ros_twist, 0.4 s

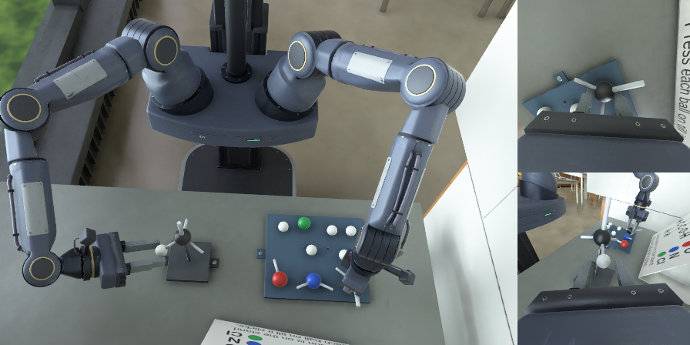R 533 -136 128, -33 89 -33, 88 41 24, 40. L 538 311 29, 0 -1 -100, 87 -50 0, 36. Base. Camera 887 68 1043, -53 1 -85, -4 100 3

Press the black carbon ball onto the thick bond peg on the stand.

right_twist: {linear: {x: 0.013, y: -0.017, z: 0.006}, angular: {x: -0.07, y: 0.07, z: -0.13}}
right_gripper: {position: 0.040}
left_twist: {linear: {x: 0.000, y: -0.002, z: 0.018}, angular: {x: -0.01, y: 0.00, z: 0.17}}
left_gripper: {position: 0.000}
cmd_vel: {linear: {x: 0.000, y: 0.000}, angular: {z: 0.000}}
